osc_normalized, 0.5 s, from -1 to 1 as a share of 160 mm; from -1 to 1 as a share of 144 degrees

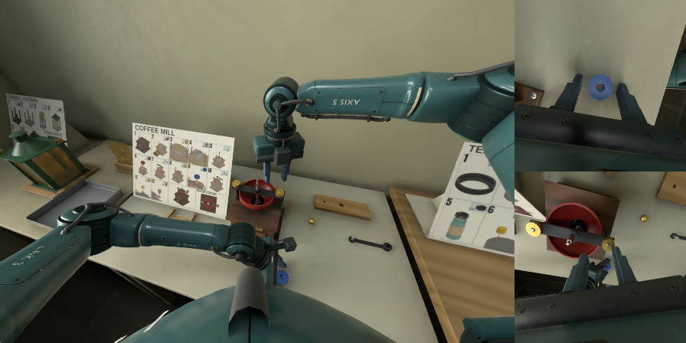R 452 -63 240, 1 -1 -100, 15 -99 1, 36. L 280 -76 15, -9 -50 -86, -98 18 0, 53. Base. Head -2 41. Camera 113 -2 558, 75 -2 -66, -3 -100 0

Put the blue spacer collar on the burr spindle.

[0.163, 0.501, 0.066, -0.001, 0.004, 0.269, 0.35, 0.000, 0.000, 0.000, 0.000, 0.000, 0.000, 0.04, 0.000, 0.000, 0.000, 0.000, 0.000]
